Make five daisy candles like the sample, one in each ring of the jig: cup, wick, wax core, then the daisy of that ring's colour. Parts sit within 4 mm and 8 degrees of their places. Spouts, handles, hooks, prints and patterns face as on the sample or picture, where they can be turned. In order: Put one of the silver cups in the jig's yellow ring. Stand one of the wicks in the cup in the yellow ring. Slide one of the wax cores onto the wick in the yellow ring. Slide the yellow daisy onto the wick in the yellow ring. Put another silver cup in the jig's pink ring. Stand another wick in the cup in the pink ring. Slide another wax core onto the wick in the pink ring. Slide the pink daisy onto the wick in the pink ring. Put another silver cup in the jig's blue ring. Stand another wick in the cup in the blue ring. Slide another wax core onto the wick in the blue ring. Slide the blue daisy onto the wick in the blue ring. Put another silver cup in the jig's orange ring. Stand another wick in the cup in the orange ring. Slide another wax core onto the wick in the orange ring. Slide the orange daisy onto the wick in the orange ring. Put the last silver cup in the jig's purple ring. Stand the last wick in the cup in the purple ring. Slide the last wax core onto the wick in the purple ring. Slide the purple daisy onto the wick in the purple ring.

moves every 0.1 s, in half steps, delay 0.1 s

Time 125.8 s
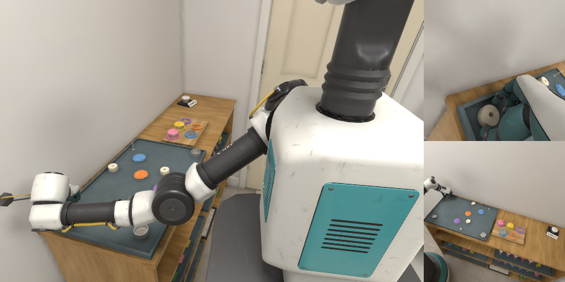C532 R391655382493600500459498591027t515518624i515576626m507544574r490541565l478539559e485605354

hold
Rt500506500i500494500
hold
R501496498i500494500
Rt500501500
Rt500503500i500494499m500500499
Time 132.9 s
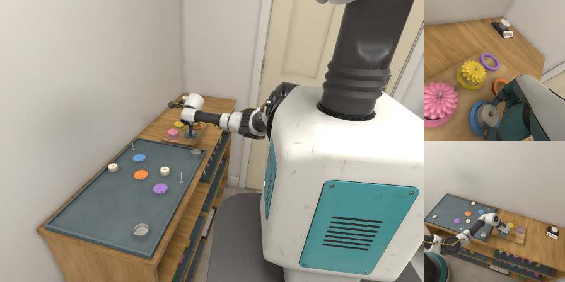C532 R479651520495600503501497600024t515519625i515573626m507544566r490541559l478541554e541596437

Rm500500506
Rm500500504r500500502
Rr500500502l500500502
Rm500500502r500500502
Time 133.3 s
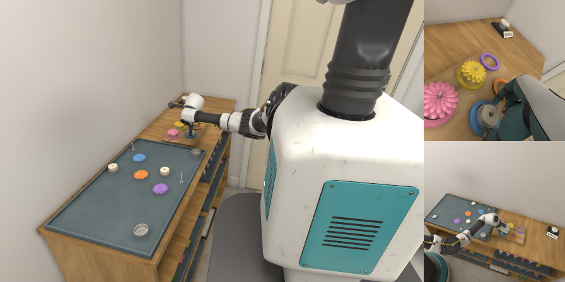C532 R479651520495600503501497600027t515517625i515576626m507543573r490541562l478541556e541596437

Rr500500502
Rr500500502l501499501
hold
R500488496r500499501
R500474496r500499501l500499501
R489458486t500490500i500510500
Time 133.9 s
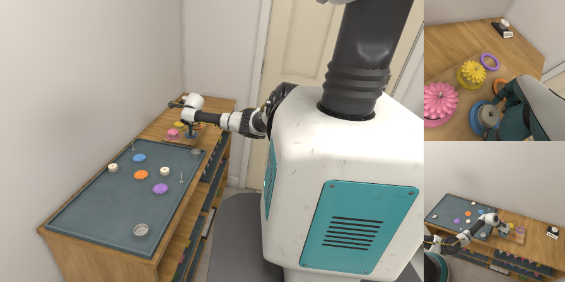C532 R479650520495600503501497600027t515517625i515576626m507543574r490541565l479540559e541596437

R471444468
R450452448499500497500l501500500
R437472435
R425490426
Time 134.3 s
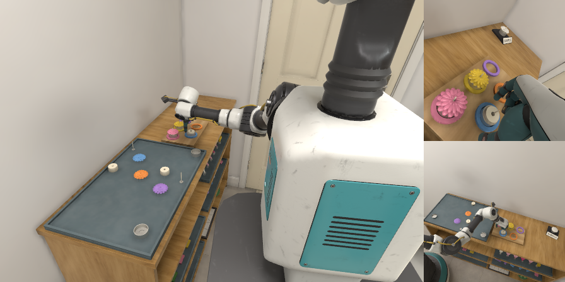C532 R472641513496600503501497600041t514508625i515586626m507543574r490540566l479539560e542595438

R423496426499500497500
R423498426
R424500424499500497500
R426502425
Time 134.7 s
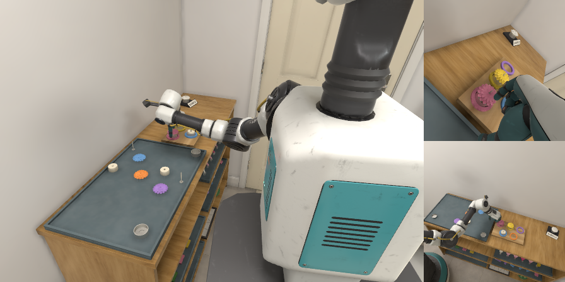C532 R457641499497600503501497600042t515507625i515586626m507543574r490540566l479539559e529603429

R424500424498500499500
R426502425499500497500
R427500427
R429502428499500497500
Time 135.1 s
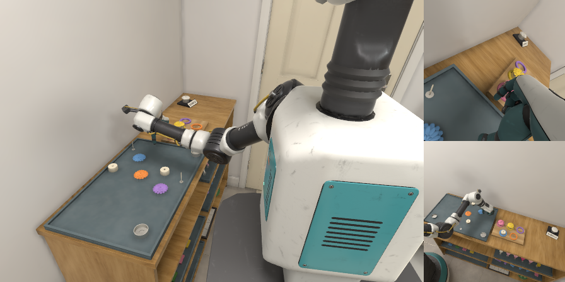C532 R442642483499600502501498600042t515507625i515586626m507543574r490540566l479539559e513608417

R432500430
R441500439
R459500457
R480498477500500500500
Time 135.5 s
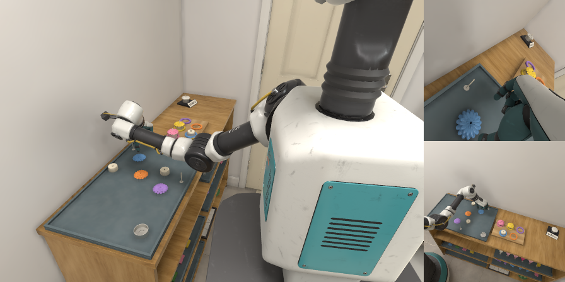C532 R430643471500600501501499600042t515507625i515586626m507543574r490540566l479539559e500607406

R494498490
hold
hold
hold
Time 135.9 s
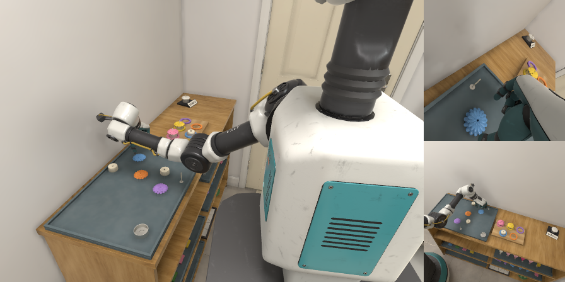C532 R427643469500600501501499600042t515507625i515586626m507543574r490540566l479539559e497606404

R502520496
R504546497
R504560496
R504554497
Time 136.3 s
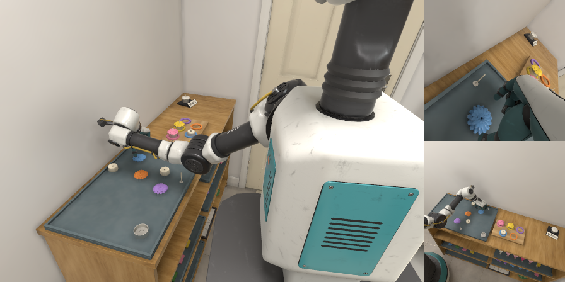C532 R427649468500600501501499600042t515507625i515586626m507543574r490540566l479539559e497607403

R503538499
R503522499
R501506498
hold
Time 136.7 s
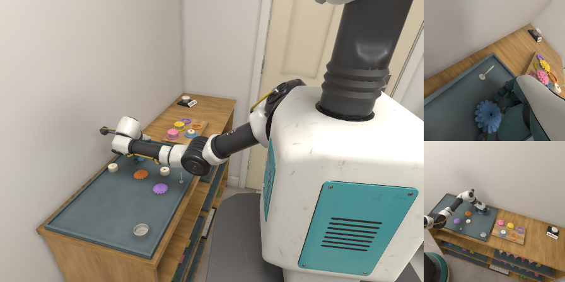C532 R427657469500600501501499600042t515507625i515586626m507543574r490540566l479539559e497608402

hold
Rt501501499
hold
Rt501504500i500497500
Rt500506500
hold
Ri500496499
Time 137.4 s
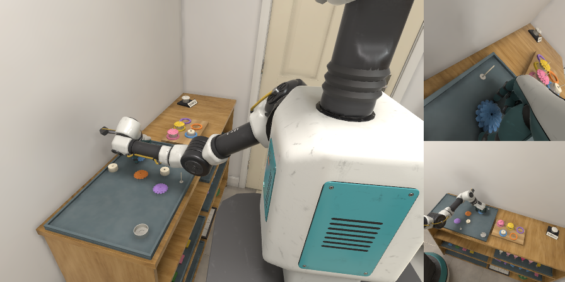C532 R427657468500600501501499600039t515510624i515584626m507543574r490540566l479539559e497608402

Rt500504500
Ri500495500
Rt500502500i500498500
Rt501506500i501495500m500500497r500500498l500500498
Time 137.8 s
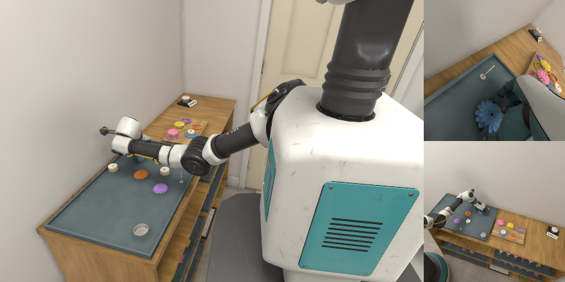C532 R427657468500600501501499600036t515511624i515581625m507543574r490540566l479539559e497608402

Rr500500497
Ri501494500m500500497l500500497
Rt500507500i500495500m500500497r500500497
Rm500500497r500500497l501501498
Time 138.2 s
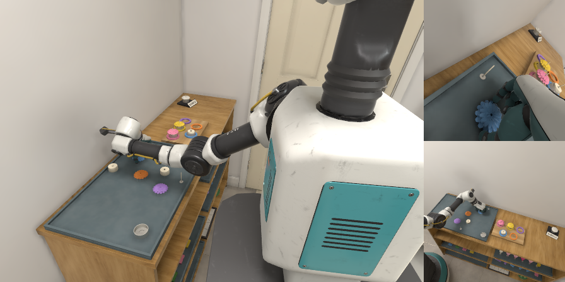C532 R427657468500600501501499600035t515511624i515580625m507544571r490540563l479539557e497608402

Rm500500497l501501498
R503496499i500495500m500500497r500501498l500501498
R504482500
R509464504500498500500
